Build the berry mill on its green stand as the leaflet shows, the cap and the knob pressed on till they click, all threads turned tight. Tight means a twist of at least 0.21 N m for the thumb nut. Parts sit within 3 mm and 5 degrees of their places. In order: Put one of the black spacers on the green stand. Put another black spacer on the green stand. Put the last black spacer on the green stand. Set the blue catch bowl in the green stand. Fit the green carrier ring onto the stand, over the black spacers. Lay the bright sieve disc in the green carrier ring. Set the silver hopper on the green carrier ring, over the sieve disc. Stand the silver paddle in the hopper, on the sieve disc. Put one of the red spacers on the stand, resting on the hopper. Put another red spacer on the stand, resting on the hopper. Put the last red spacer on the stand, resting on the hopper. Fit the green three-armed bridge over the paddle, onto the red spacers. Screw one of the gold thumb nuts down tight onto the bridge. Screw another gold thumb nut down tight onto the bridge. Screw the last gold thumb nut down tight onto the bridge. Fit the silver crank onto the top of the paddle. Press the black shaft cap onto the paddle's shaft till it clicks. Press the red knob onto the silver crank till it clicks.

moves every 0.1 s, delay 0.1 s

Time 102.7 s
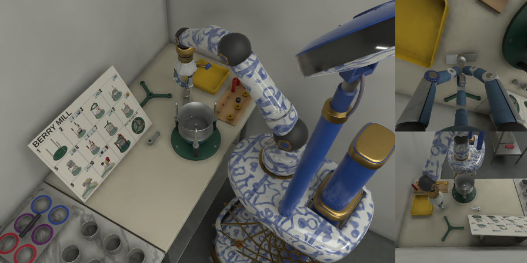C554 R490780512500600500443500418006t500490646i510506646m490506646e528678451

R501478496
R502465492500502500500
R503457488500503500500
R504453482500504500500
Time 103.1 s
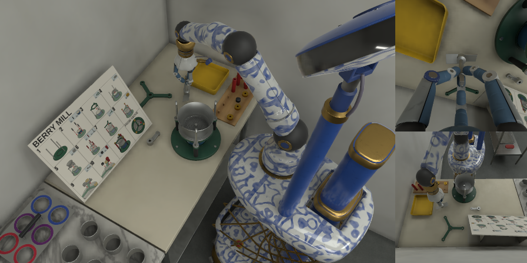C554 R490765508499600501440500420006t500490646i510506646m490506646e533672447

R505453476500505500500
R506455469500507499500
R507459464499508499500
R508464459499509499500
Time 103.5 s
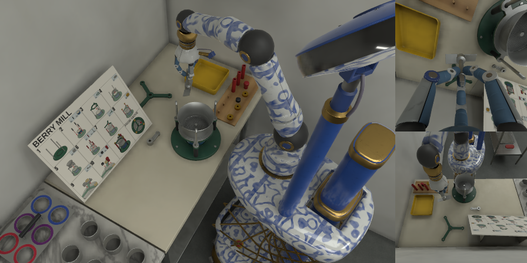C554 R492749496499600501433501426006t500490646i510506646m490506646e544663436

R509469456499509499500
R509472454499510500500
R509475453499510500500
R510483451499510499500
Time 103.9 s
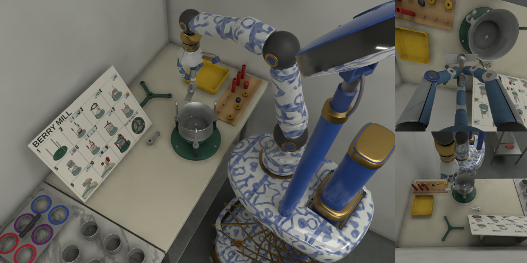C554 R496736475499600502422500438006t500490646i510506646m490506646e559656426

R509494450499511499500
R507511458499510499500
R506525468499507499500
R504529480499504499500
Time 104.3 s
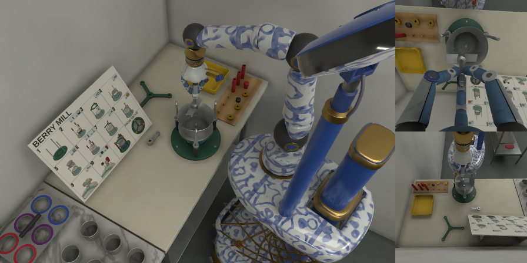C554 R499740460500600501415501447006t500490646i510506646m490506646e569654423

R502524489499503500500
R501513495
hold
hold
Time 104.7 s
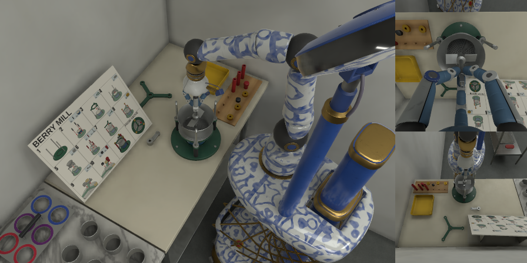C554 R499747457500600501414500450006t500490646i510506646m490506646e568654422

hold
R501505501499501500500
R501511502499502501500
R501512502499502501500
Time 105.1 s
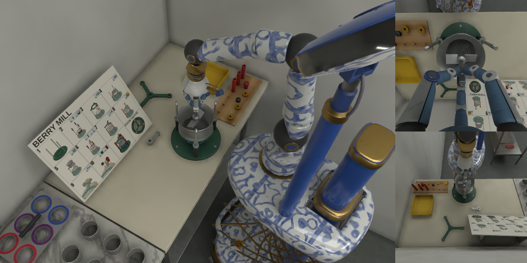C554 R499749457500600500413499451006t500490646i510506646m490506646e567655423

R501511502
R500510501
R500510500
R500508500
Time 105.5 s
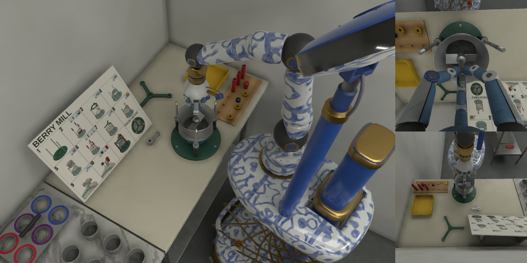C554 R500755457499600499412499452006t500490646i510506646m490506646e565655423

R500507500
R500507500
R501508500
R501508500
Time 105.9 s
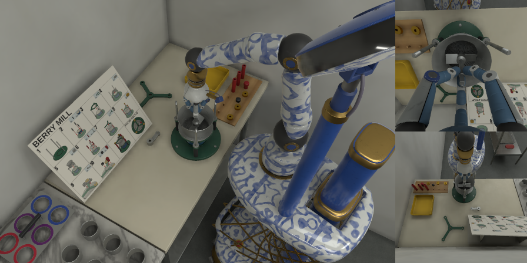C554 R500758457499600499413499452006t500490646i510506646m490506646e563655423

R500508500
hold
R500501500
hold
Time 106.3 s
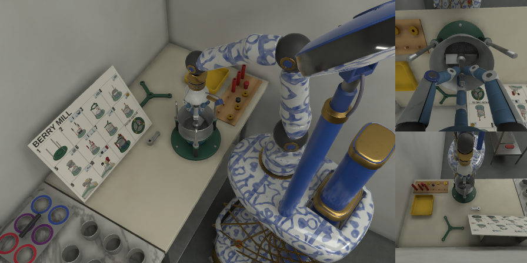C554 R500760457499600499412499452008t500489646i511506647m490506646e562655424

hold
R500500500t500506497i491495495m508495495
Rt500499500i499500500m501500500
Ri501500500m499500500
Rt500499500i501501500m499501500
Rt500498500i502501500m498501500
Rt500497500i502501500m498501500
Rt500492500i506503500m494504500
Ri505503500
